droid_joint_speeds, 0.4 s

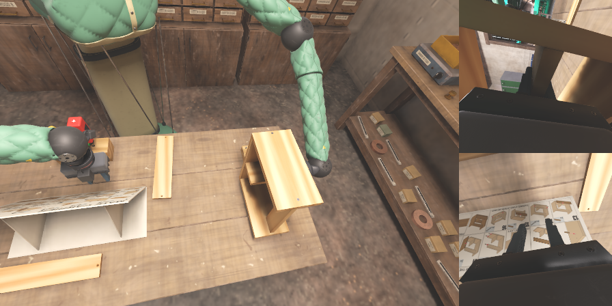R joints 75 63 -111 130 61 -69 94, 511 -278 150, 0 0 -100, 36 93 0, 40. L joints 61 38 -91 60 -9 85 147, 820 201 169, -33 -94 -1, 7 -1 -100, 16. Torso joints 888. Base. Camera 950 -181 868, -35 39 -85, 58 80 13

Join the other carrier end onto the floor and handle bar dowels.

[0.00, -0.01, 0.00, -0.02, 0.01, 0.00, -0.01, 0.64, -0.20, 0.21, 0.34, 0.47, -0.13, -0.43, -1.09, 1.00, 0.000, -0.001, 0.000, 0.000]
